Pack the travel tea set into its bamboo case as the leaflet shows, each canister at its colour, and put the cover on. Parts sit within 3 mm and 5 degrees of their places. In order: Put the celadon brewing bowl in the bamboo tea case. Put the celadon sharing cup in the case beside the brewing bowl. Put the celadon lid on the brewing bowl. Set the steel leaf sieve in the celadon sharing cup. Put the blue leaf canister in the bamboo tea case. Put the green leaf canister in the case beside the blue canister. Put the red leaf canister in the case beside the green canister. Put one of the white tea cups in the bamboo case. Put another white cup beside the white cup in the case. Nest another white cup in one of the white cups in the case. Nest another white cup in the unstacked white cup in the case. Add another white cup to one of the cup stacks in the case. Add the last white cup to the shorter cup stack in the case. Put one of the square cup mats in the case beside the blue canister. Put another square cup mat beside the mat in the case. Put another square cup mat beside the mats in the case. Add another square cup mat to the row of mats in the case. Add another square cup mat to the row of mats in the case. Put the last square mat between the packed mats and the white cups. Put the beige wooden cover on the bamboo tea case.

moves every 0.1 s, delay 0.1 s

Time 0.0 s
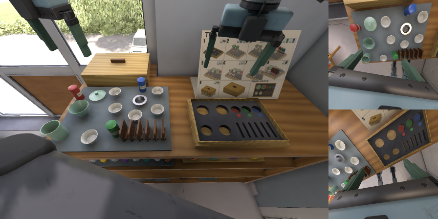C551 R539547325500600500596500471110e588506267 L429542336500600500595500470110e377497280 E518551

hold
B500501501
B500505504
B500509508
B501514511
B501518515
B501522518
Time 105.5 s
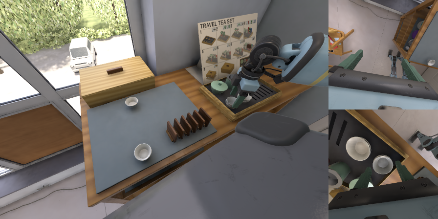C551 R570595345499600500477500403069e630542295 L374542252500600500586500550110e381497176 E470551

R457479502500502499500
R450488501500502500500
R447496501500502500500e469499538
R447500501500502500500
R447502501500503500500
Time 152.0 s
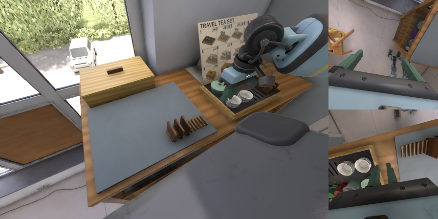C551 R550584330500600500411500454019e622542306 L374542252500600500586500550110e381496176 E470551

R453505476e469496533
R453505476
R454506475
R457505477500500501500
R462504480
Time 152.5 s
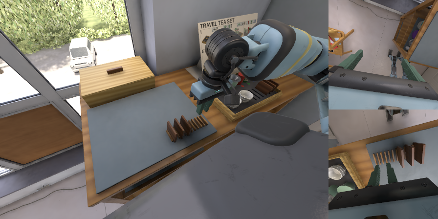C551 R525587317501600500411501454019e602541323 L374542252500600500586500550110e381496176 E470551

R470503484e469499518
R480502489e478497511
R489501494
R495501498
hold
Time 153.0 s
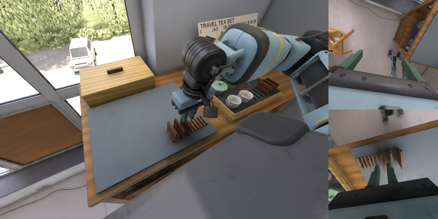C551 R515588312500600500411500454019e591540329 L374542252500600500586500550110e381496176 E470551

hold
hold
hold
R501507501
R501514502
R501517502
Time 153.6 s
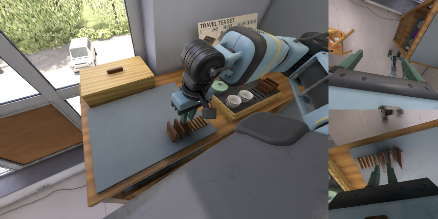C551 R516591312500600500411500454019e591542329 L374542252500600500586500550110e381496176 E470551

R501517501
R501516500
R500513499
R500508500
R500503500
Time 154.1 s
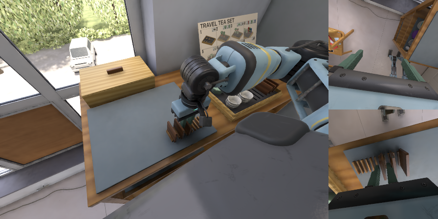C551 R516599312500600500411500454019e592545329 L374542252500600500586500550110e381496176 E470551

hold
R500499500500500501481
hold
R500500500500500500500
hold
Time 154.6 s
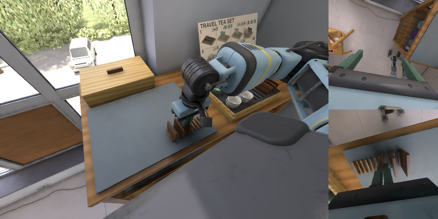C551 R516599312499600500411499454005e592546329 L374542252500600500586500550110e381496176 E470551

R500498500
R501488500
R504477502
R517472509
R531473517
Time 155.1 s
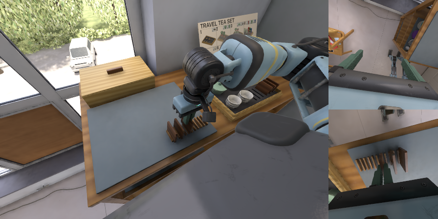C551 R519590314500600500411500454005e596542327 L374542252500600500586500550110e382496176 E470551

R542481522e543492473
R546490524e543496469
R548494525500500499500e541500466
R548496525
R548496525
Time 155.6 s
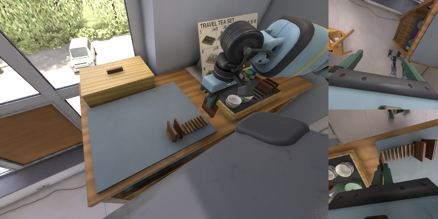C551 R543584327499600500411499454005e618541310 L374542252500600500586500550110e381497176 E470551

R548497525
R548496525
R548496525500500499500
R548496525
R548496526
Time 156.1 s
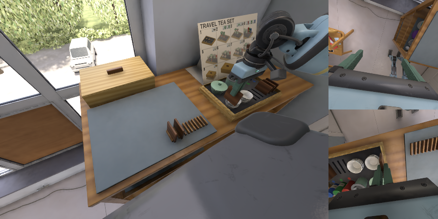C551 R569582341500600499411499454005e630542295 L374543252500600500586500550110e381497176 E470551

R548496525e509502485
R548497525e507504490
R547497525
R547498525
R547502525500500499500
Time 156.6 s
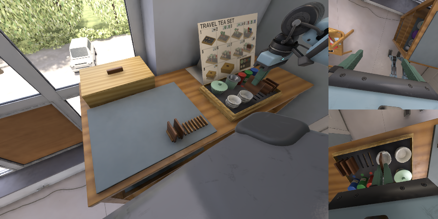C551 R595581355499600500411499454005e633542289 L374542252500600500586500550110e381497176 E470551

R546507525
R539515521
R529521516
R516521509
R506517504
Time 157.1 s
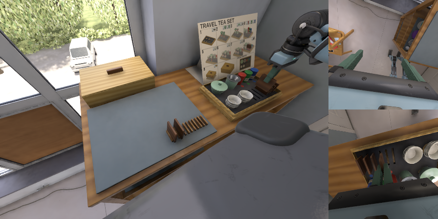C551 R613589365500600500411500454005e633542290 L374542252500600500586500550110e381497176 E470551

R501509502500500500500
R500503501
R500501500
hold
hold
hold
